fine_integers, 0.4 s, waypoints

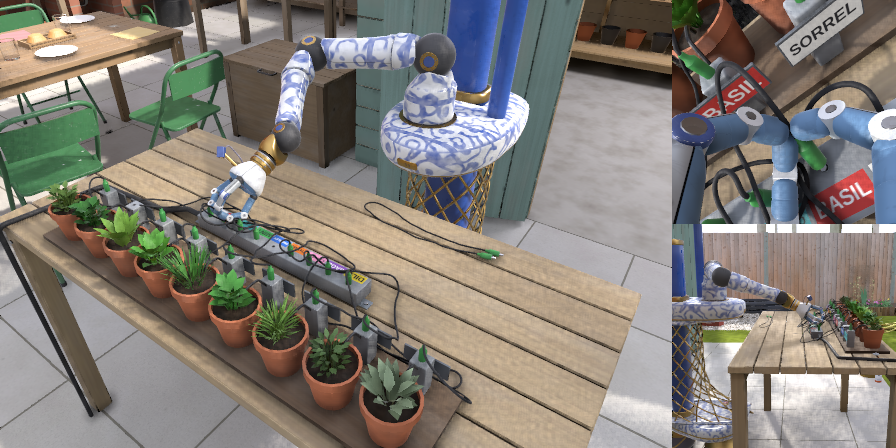R 670 -210 77, 88 -12 -47, -47 -41 -78, 2, tips 0 -5 134, 12 7 133, -6 4 134. Base. Camera 1261 596 736, -64 -50 -58, -60 80 -1
67006,-21036,7667,-19263,13470,-12575,150,0,-531,13357,1196,673,13326,-583,427,13421,0,0,0

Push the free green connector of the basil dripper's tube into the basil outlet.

67142,-20892,7154,-19264,13470,-12576,0,0,-108,13123,761,457,13080,66,-38,12919,10,-4,0
